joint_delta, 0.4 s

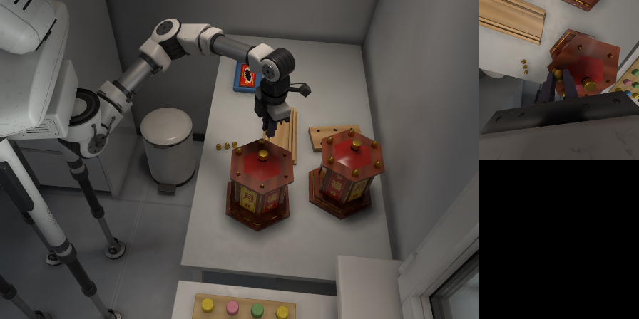R joints -49 111 76 92 68 102 111, 743 -11 249, 0 0 -100, 35 -94 0, 17. Torso joints 529. Base. Camera 564 -792 1102, 8 62 -78, 100 -9 3

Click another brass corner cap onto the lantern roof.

R601500541392522499498483
